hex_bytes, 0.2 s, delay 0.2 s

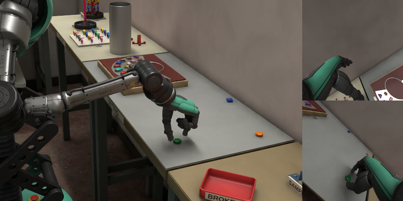R 87 534 938, 2 100 1, 84 -3 54, 18, tips 15 24 125, 15 70 126, 7 43 74, -10 40 66, -22 39 59. L 19 192 1538, 0 100 0, -92 0 -39, 96, tips 15 12 123, 21 -106 124, 4 -106 125, -13 -107 122, -28 -104 102. Base. Camera 563, 1 42 91, 100 -3 0

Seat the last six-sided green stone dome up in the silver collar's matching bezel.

80380381E800800800FFF80183680080E7C7801800800800800800800800800800800800800800800800000800800800800800800800800800800800800800800800800800800
